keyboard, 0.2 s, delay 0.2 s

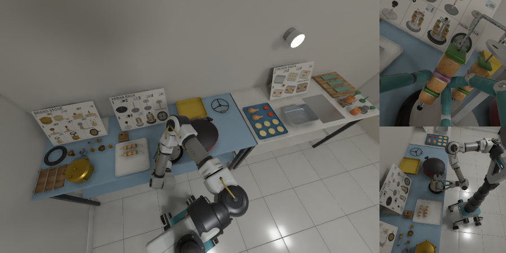R -198 1009 452, -26 36 90, 96 3 27, 18, tips 0 -24 199, 6 9 196, -6 9 196. Base. Camera 1130, 0 85 53, 100 0 0

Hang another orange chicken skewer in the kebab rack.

> f6 w1 l1 x15 index 0 -1 -1 middle -1 -2 0
